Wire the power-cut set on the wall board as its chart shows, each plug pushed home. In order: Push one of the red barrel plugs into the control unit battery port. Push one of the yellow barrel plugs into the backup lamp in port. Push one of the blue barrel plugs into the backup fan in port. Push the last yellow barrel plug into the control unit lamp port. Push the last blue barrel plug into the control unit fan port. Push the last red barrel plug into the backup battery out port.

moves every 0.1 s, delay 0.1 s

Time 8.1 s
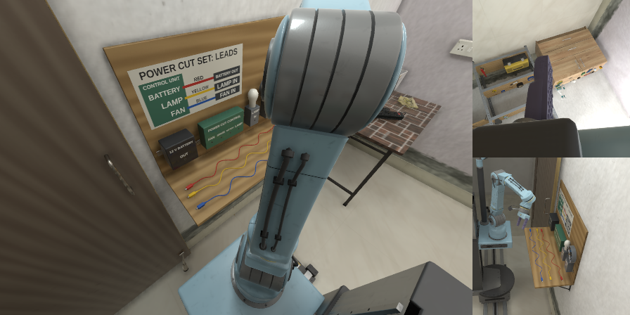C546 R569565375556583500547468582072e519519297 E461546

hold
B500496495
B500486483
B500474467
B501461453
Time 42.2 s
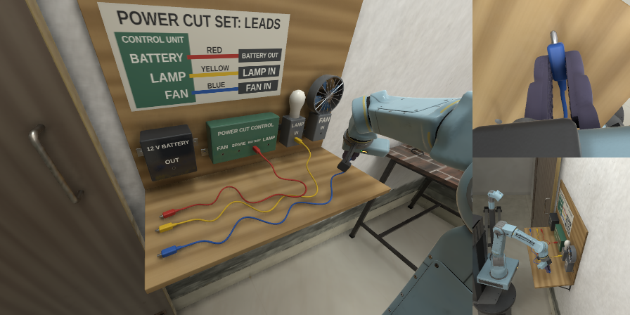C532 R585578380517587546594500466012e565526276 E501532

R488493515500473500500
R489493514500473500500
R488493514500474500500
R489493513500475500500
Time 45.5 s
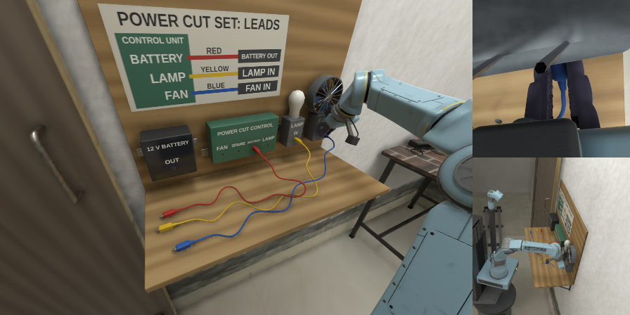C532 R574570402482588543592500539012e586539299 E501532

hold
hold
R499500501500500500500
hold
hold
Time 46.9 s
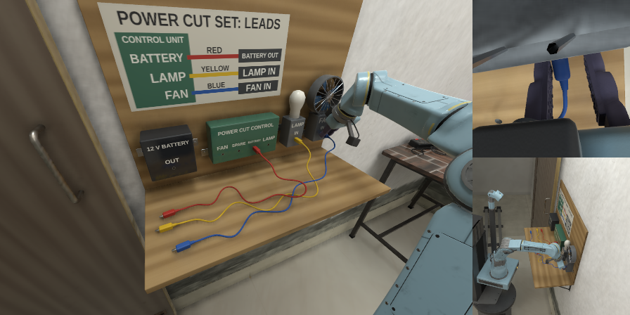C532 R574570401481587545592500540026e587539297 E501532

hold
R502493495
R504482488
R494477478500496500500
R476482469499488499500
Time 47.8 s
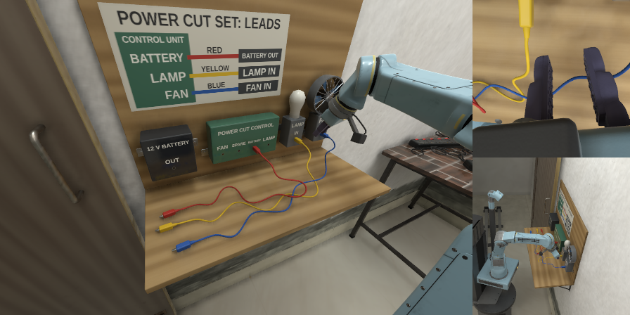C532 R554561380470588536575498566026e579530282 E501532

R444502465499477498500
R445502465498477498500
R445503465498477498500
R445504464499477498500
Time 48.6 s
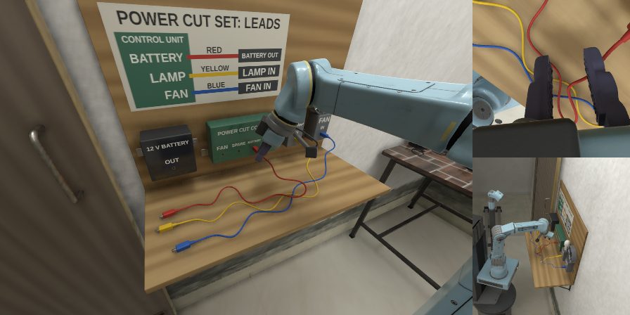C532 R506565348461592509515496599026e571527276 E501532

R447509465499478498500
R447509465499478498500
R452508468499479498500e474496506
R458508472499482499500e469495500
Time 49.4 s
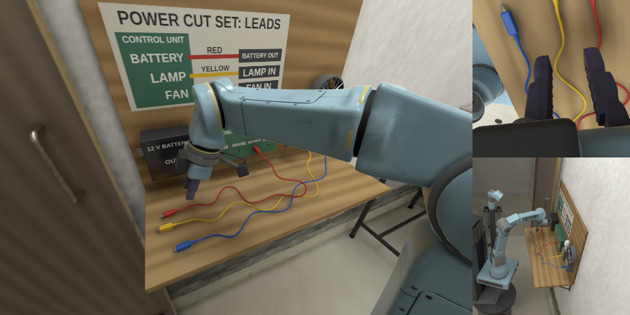C532 R470573324468594487462500593026e550524278 E501532

R482516492500494500500e496503516
R486519496500495500500
R492522501
R497517502500499500500
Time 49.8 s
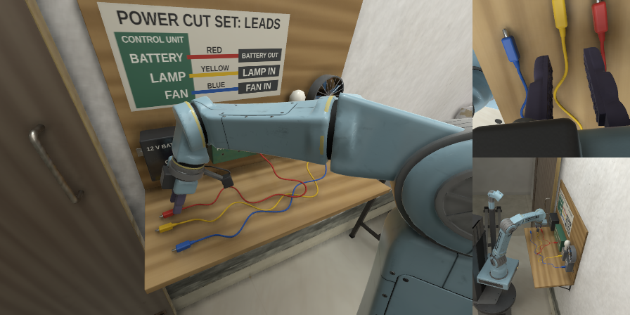C532 R464582322469594485455500590026e549526286 E501532

R499507501
hold
hold
R500501500500500501500
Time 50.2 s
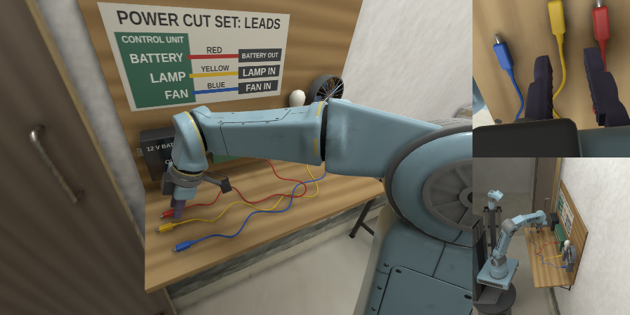C532 R464583322469594484455500589026e549526287 E501532

R496505497498501505500
R492510494496501508500
R490515493495501509500
R490517493496501508500
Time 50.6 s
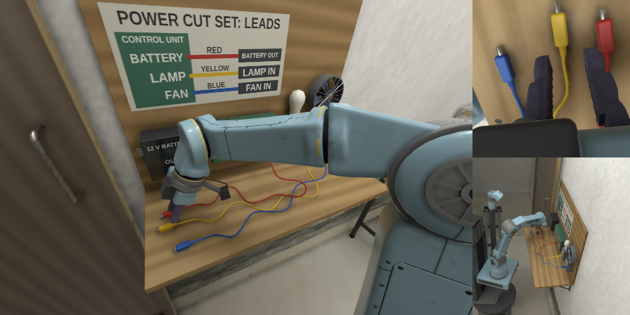C532 R461588320460589480456500590026e551527289 E501532

R491516494498500505500
R493513496
R496507499
hold
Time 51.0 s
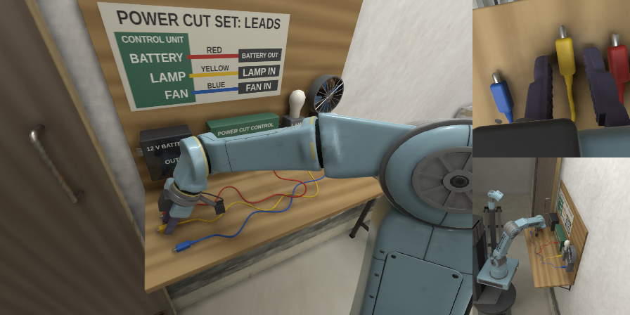C532 R458593318456587478456500590026e551528293 E501532

hold
hold
R500500500500500500474
hold
hold
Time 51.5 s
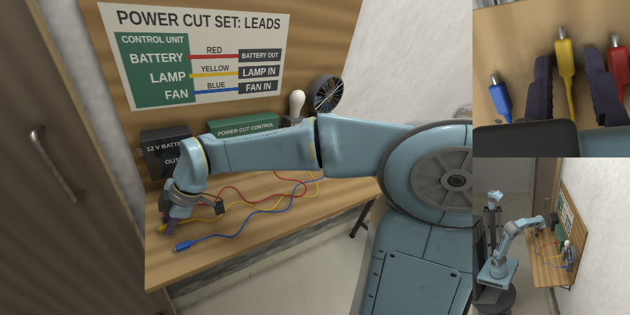C532 R458593318456587479456500590020e551528293 E501532

hold
hold
hold
R501498500
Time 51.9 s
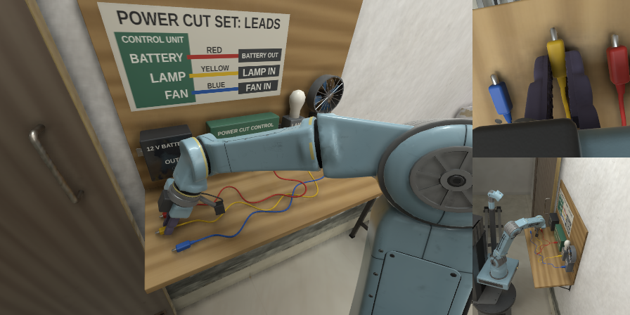C532 R458593318456587479456500590012e551528293 E501532

R504487501
R508475504500502500500
R514472510500508500500e512497487
R520476515500513500500e521499492
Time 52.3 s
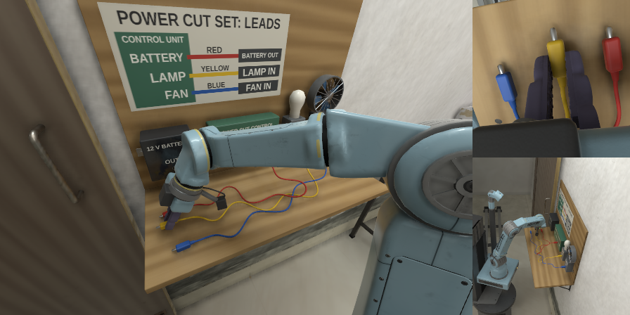C532 R461586320455587480459500591012e554527288 E501532

R526477519499517500500e527502495
R530480521499520500500e530504496
R533482524500523500500e531504495
R535482525500525500500e524501487
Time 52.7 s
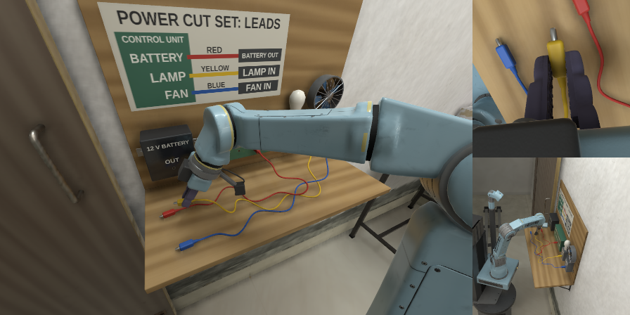C532 R473576329451587493486500599012e567528286 E501532

R536482526500526499500
R536484527500526499500
R538485527500527500500
R539486527500527500500
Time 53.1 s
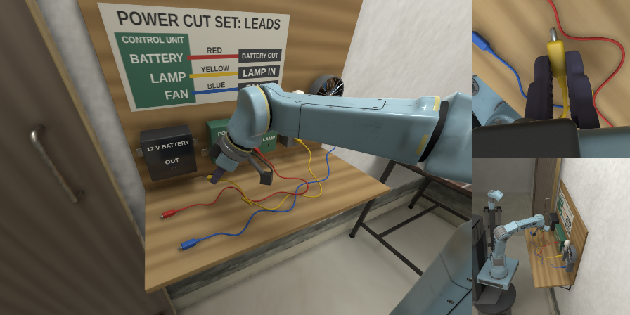C532 R489569341452587513526500597012e573527277 E501532

R539487528500527499500
R538490527500526499500
R540491527500527500500
R539492527500527500500e487496488
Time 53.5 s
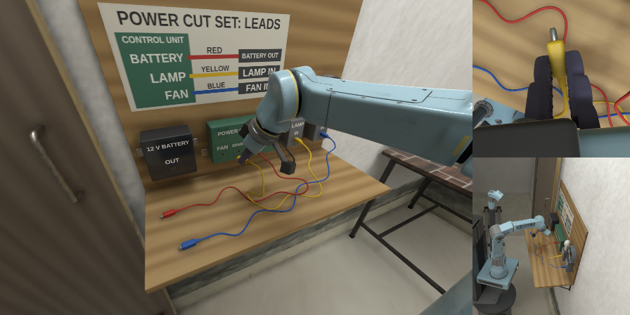C532 R506563353462587530562500578012e572526270 E501532

R538492527500527499500e481495490
R536497526500525499500e480495495
R532503525500522500500e479496499
R518514521500514500500
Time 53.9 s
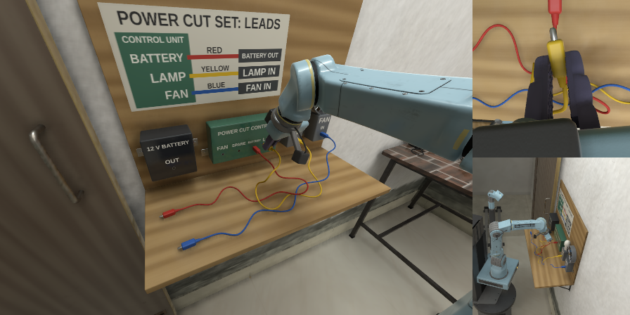C532 R522561365476587543588500548012e563524268 E501532

R504523515501506500500
R498525511
R497520508
R497511504
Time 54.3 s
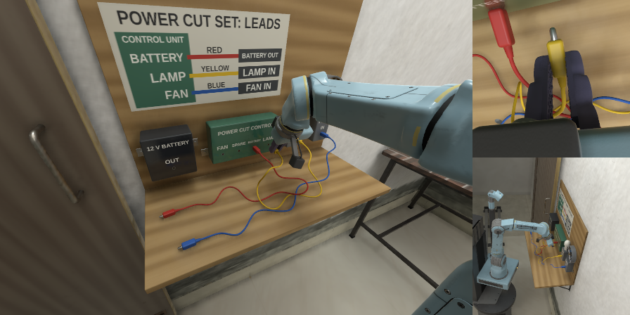C532 R525570371480587545592500540012e557524270 E501532

hold
hold
hold
hold
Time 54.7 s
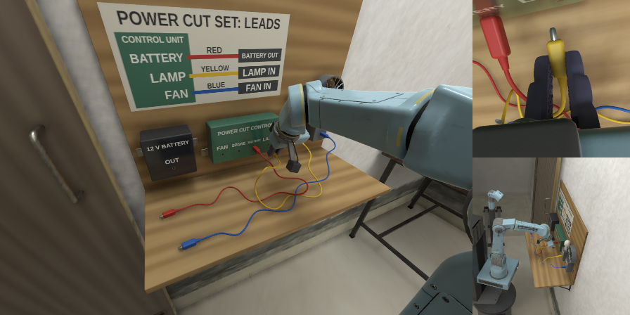C532 R524572372480587545592500540012e556524270 E501532

R500500501
R501499502499500499500
R501498503e485499501
R501496504e487499501
R502495504e499500503
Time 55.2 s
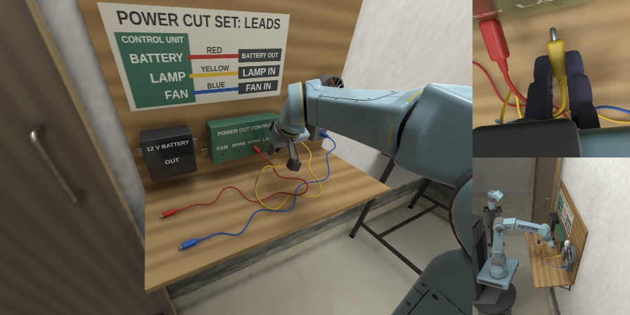C532 R524571373481588544592500540012e551523271 E501532

R502496504e510501505
R502498505e514502508
R500499505
R499500505
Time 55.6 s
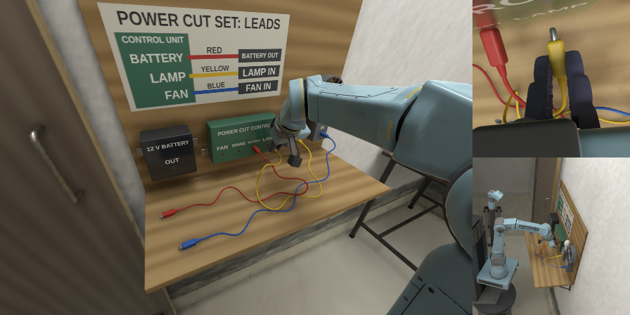C532 R525570375481588544592500540012e556524273 E501532

R498500505
R498500505
R498499505
R497500506
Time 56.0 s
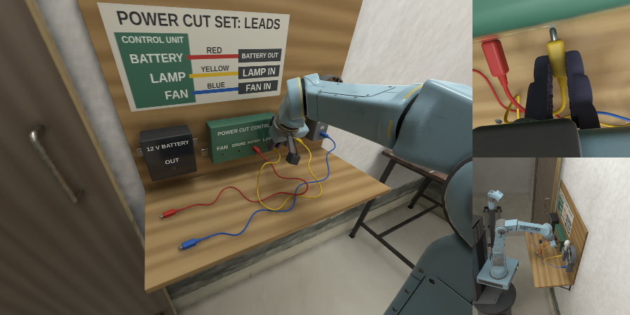C532 R524570377481588544592500540012e558525276 E501532

R497500506
R496500507
R496500509
R496500509
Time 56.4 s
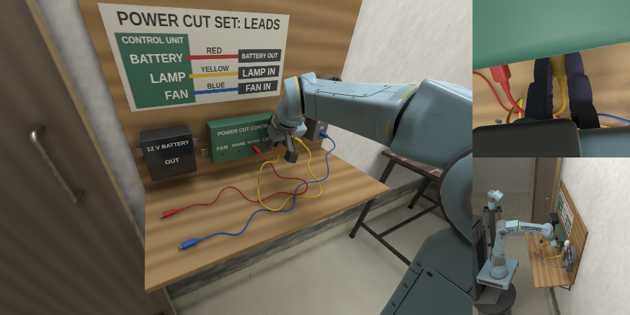C532 R524570379482588544592500539012e559525279 E501532

R500500501500500500500
hold
hold
R499500501
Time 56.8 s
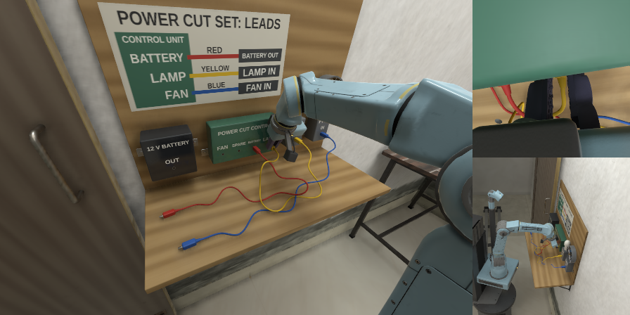C532 R524570379482588543592500539012e559525279 E501532

R499500501501500500500
hold
hold
R500500500501499500500
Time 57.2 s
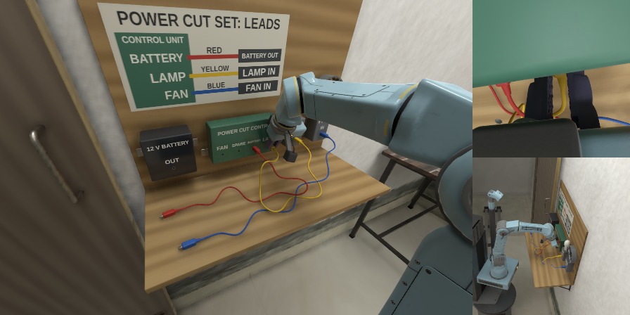C532 R524570379482588544592500539012e559525279 E501532

R500500499
hold
hold
R500500499499500500514
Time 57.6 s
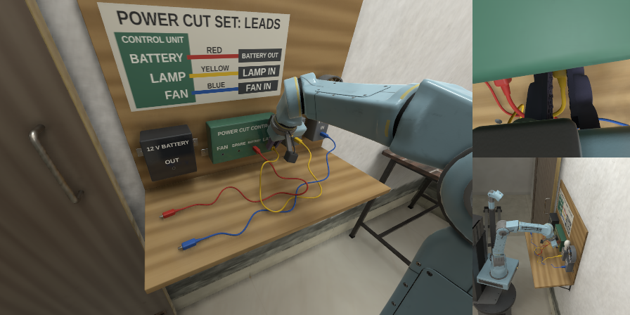C532 R524570378481588544592499540012e559525278 E501532

hold
hold
hold
hold
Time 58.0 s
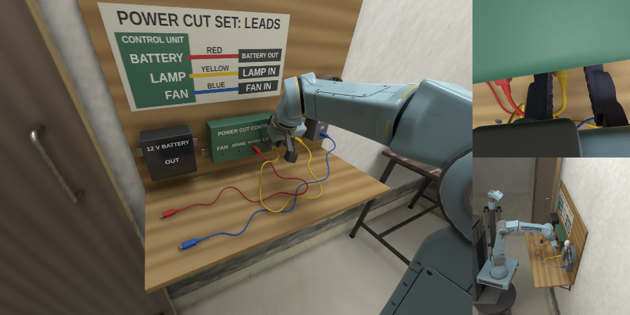C532 R524570378481588544592500540026e559525278 E501532

hold
R501495496
R503486490501500500500e480495483
R503482485500499499500e459494476
R498487484499495499500e446496478
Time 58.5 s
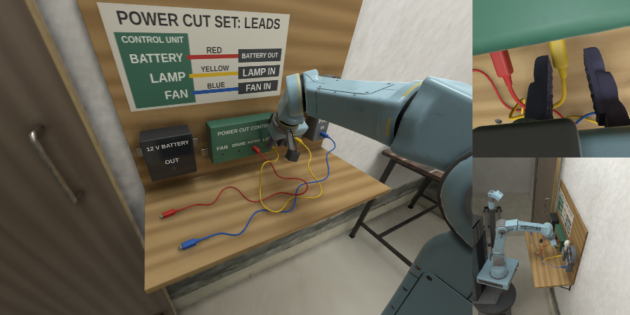C532 R525566375481588544592499540026e549523272 E501532

R493493483500492499500e454499482
R493495483500491499500e468501484
R490494481500489499500
R484499476499483498500
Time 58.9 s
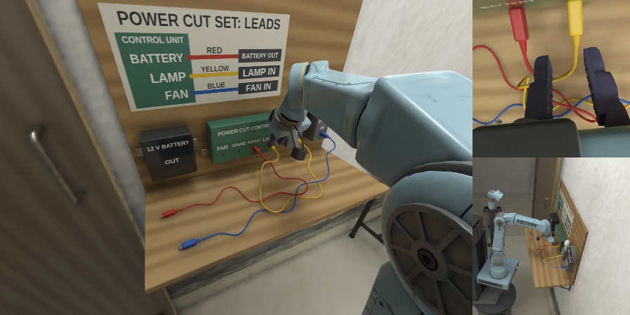C532 R522563368478588541586498551026e533524265 E501532

R477505469499476498500
R474507467499474498500
R473508466499473497500
R473509467498473497500
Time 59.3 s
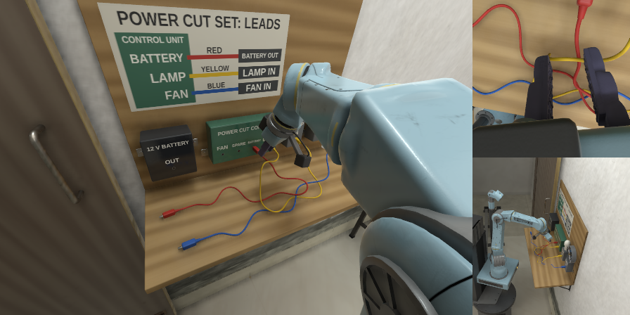C532 R512564354468590531563496577026e528524256 E501532

R474510467498474497500
R474512467498474497500
R474514466499474497500
R474515466499473497500
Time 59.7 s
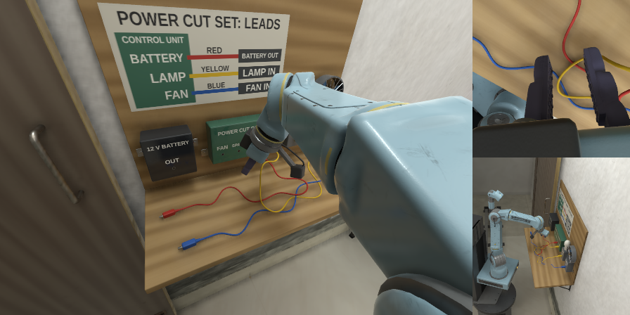C532 R500569339463592514527496596026e527525250 E501532

R474515467498474497500
R475517467498474497500
R475518467498474498500e502501494
R476517469499475498500
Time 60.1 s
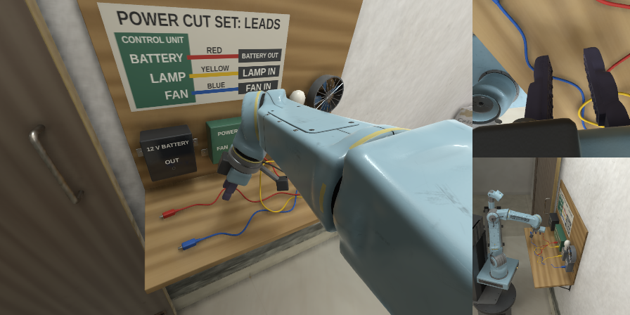C532 R489577324464593498487498599026e529525246 E501532

R479515472499478498500
R485511478499483498500
R490508486499488499500
R495504493
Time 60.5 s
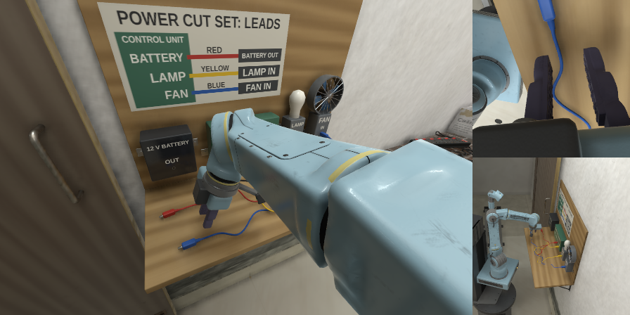C532 R482582313470594486458500591026e531525247 E501532

R498501498500499500500
hold
hold
R496506497498500504500
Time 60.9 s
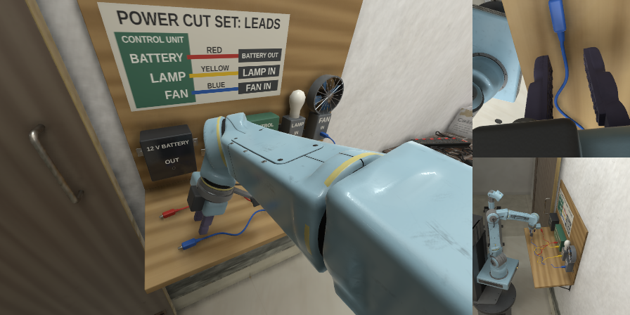C532 R481583312470594485455500589026e531525246 E501532

R491513494495499509500
R489517494495499510500
R489519494496499508500
R490517494
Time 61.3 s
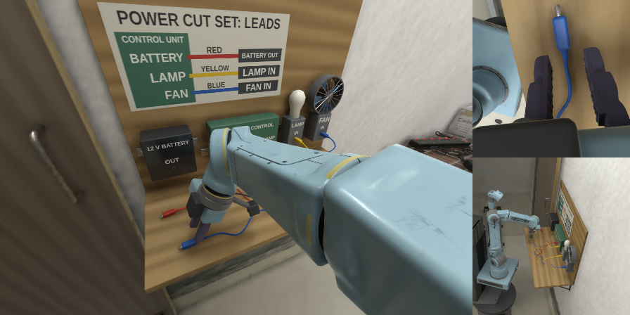C532 R477589310460589479454500589026e533524250 E501532

R493513496
R497506499
R499502500500500501500
R500500500
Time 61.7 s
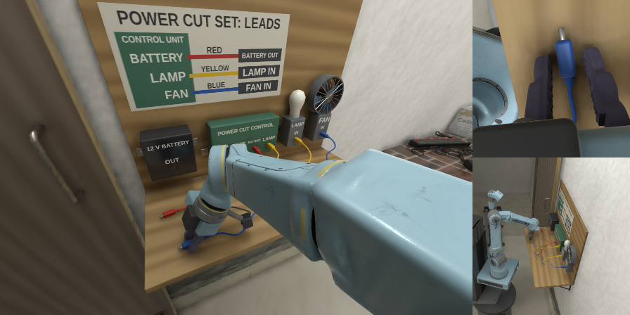C532 R474593308458588478454501589026e533524251 E501532

hold
R500500500500500500474
hold
hold
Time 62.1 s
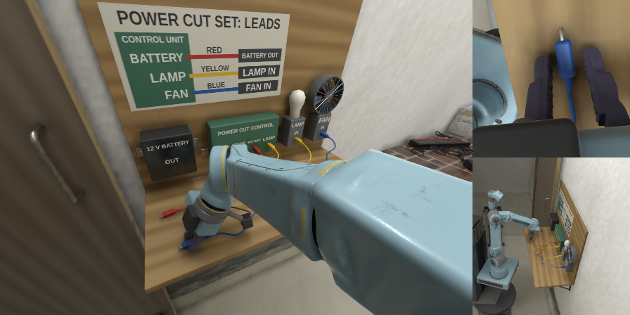C532 R474593308458588478454500589023e533524251 E501532

hold
hold
hold
R501498500e496501496
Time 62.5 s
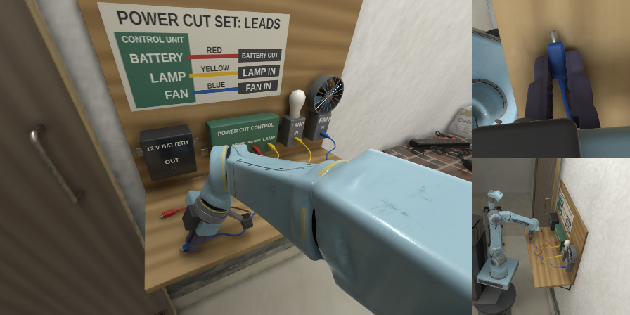C532 R474593308458588478454500589012e533524251 E501532

R503487502500501500500
R505475505500503500500
R507473512500510500500
R508477519500519500500
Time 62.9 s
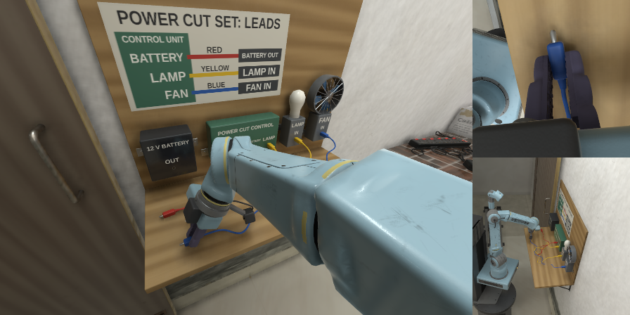C532 R476586310457588480457500591012e531525247 E501532

R508484524500524500500
R507491524500526500500e485503493
R507493526500527500500e482504493
R507493525500527500500e481505495
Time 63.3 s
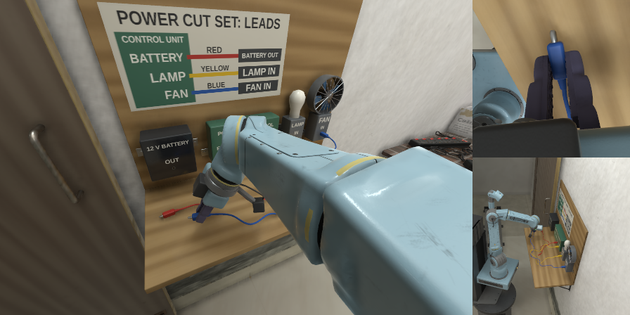C532 R479580320452588496493500600012e526526244 E501532

R507493525500527500500e480505496
R507494524500526500500e485504498
R508494525501526500500e494502501
R509493525501527500500e498500503
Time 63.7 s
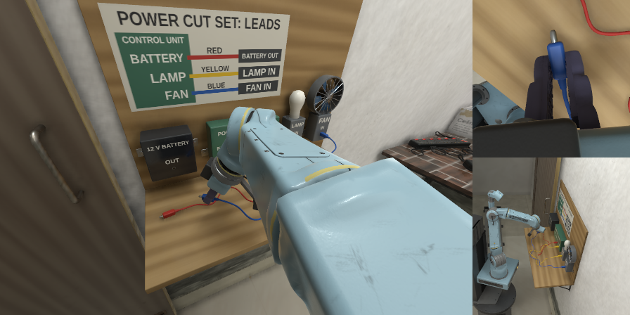C532 R482577331455588515533501594012e520528244 E501532

R508493524500527500500e494501504
R508493524500527500500e493501506
R508493524500527500500e496500507
R509493524500527500500e497499510
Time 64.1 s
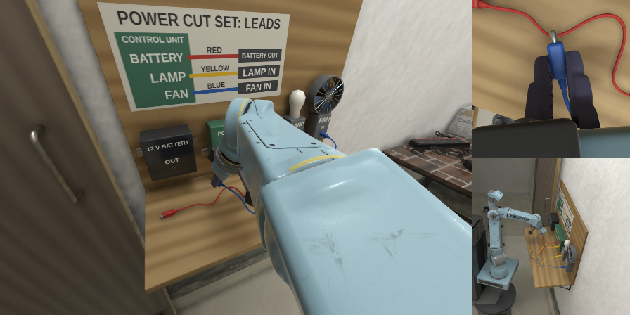C532 R486574342465588532568500573012e518528246 E501532

R509494523500525500500e498499511
R507494521501522500500e493501511
R502498520501515500500
R498501518500509500500
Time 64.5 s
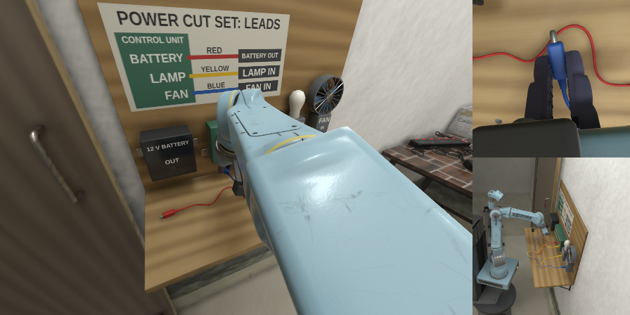C532 R489572352478588543589500545012e515528251 E501532

R499502511
R499501503500501500500
hold
hold
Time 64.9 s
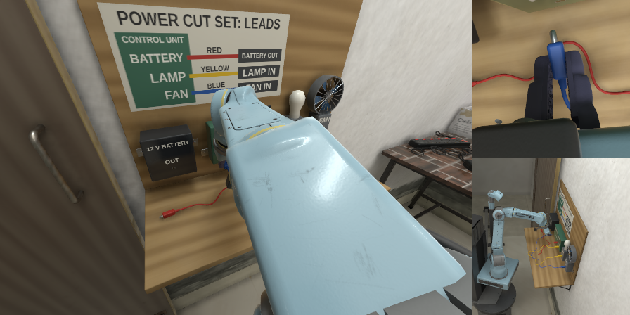C532 R488572356481588544592500540012e514528254 E501532

hold
R501499502
R502497504
R502497505
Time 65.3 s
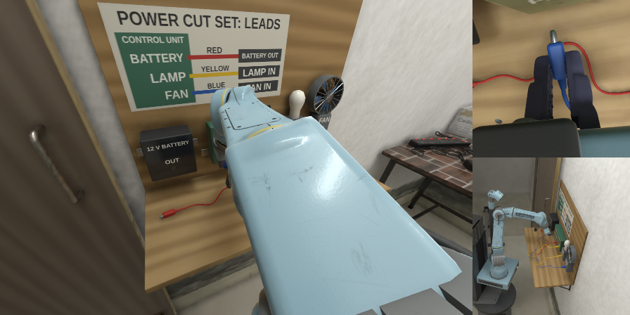C532 R489572357481588544592500540012e515528255 E501532

R501497505
R501497505
R501497504
R500499505
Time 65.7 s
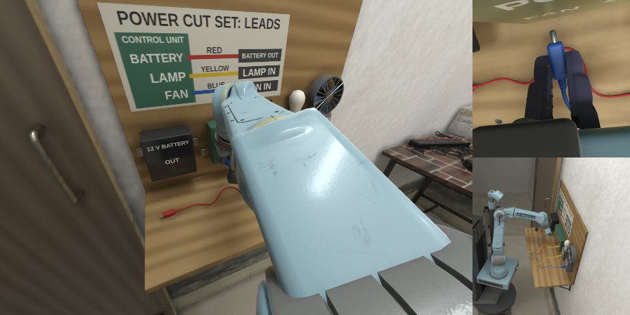C532 R489570359481588544592500540012e515527257 E501532

R498500505
R498500505
R498500505
R498500506
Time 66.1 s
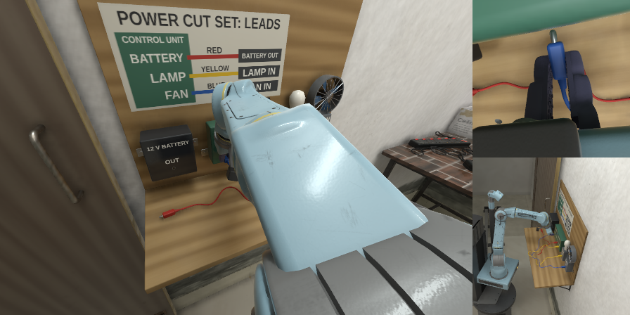C532 R489570361481588544592500540012e515527259 E501532

R496500505
R496500506501500500500
R496500507
R495500508
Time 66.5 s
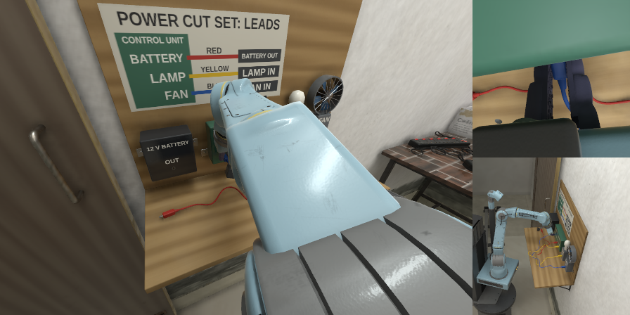C532 R488570363482588544592500539012e514528261 E501532

R496500508
R495500509
R499501501
hold
